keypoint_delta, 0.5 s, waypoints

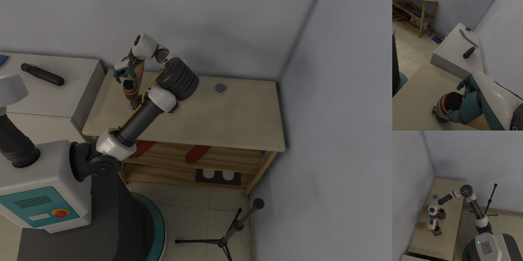R -290 744 734, -4 100 -8, -97 -2 22, 37, tips 15 10 124, 15 80 126, 7 44 73, -10 40 65, -21 39 59. Base. Camera 922, 2 84 55, 100 -3 0

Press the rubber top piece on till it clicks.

R506489499496501501505501499t500503500i500500499m500500501l500500500 B500500500
